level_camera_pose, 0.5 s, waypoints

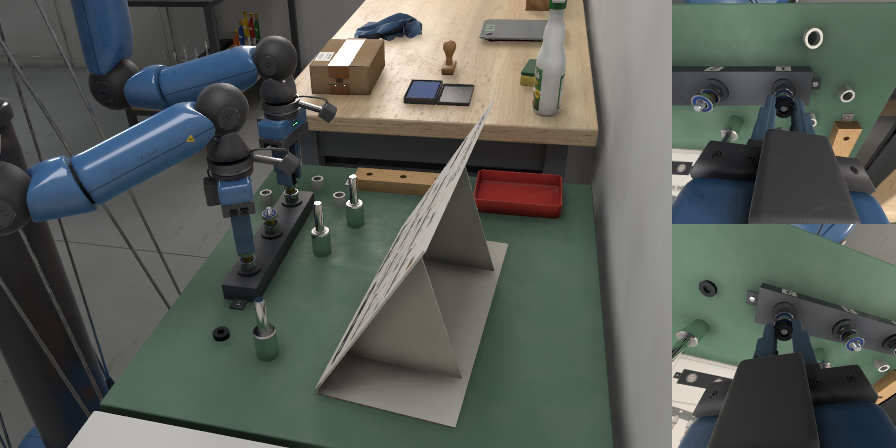R -186 579 873, 0 100 0, -19 0 98, 23. L -127 580 1086, 0 100 0, 45 0 89, 24. Base. Camera 669, -4 54 84, 100 7 0
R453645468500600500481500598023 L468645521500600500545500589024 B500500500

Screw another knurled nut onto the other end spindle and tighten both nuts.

R453645468500600500505500600000 L468645521500600500564500577000
